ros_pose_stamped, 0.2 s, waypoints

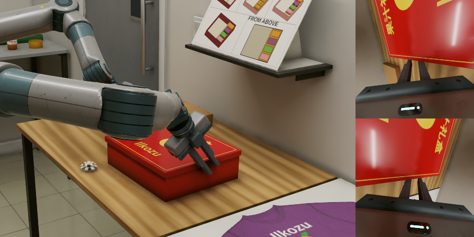R 648 -389 79, 61 6 -79, 79 3 61, 21. L 628 -42 77, 61 0 -80, -79 -7 -60, 21. Base. Camera -214 -1501 714, 53 78 -33, 83 -55 2
right_pose: {position: {x: 0.6476, y: -0.3892, z: 0.0790}, orientation: {x: 0.652, y: 0.687, z: 0.242, w: 0.212}}
right_gripper: {position: 0.0208}
left_pose: {position: {x: 0.6281, y: -0.0417, z: 0.0766}, orientation: {x: -0.692, y: 0.647, z: -0.233, w: 0.219}}
left_gripper: {position: 0.0209}
base: {forward: 0.0000, left: 0.0000, turn_left: 0.000}

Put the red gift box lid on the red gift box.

right_pose: {position: {x: 0.6479, y: -0.3859, z: 0.0769}, orientation: {x: 0.653, y: 0.685, z: 0.242, w: 0.211}}
right_gripper: {position: 0.0211}
left_pose: {position: {x: 0.6284, y: -0.0451, z: 0.0749}, orientation: {x: -0.692, y: 0.647, z: -0.233, w: 0.219}}
left_gripper: {position: 0.0213}
base: {forward: 0.0000, left: 0.0000, turn_left: -0.001}
